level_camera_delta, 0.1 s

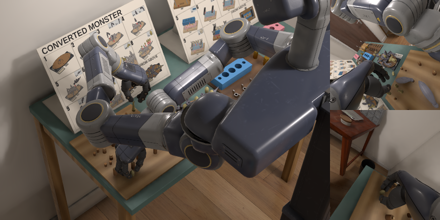R -80 1316 974, 0 100 0, -81 -1 -58, 16, tips 15 31 124, 23 63 126, 6 63 126, -10 40 67, -21 39 60. L -76 1217 1182, -1 100 0, -98 -1 -21, 11, tips 15 -34 125, 24 -60 125, 6 -60 125, -10 -40 66, -22 -39 59. Base. Camera 1345, 1 73 68, 100 -1 0

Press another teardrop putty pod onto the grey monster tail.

R500500499500500500499t500500500i500500500m500499500r500500500l500500500 Lt500500500i500501500m500500500r500500500l500500500 B500500500
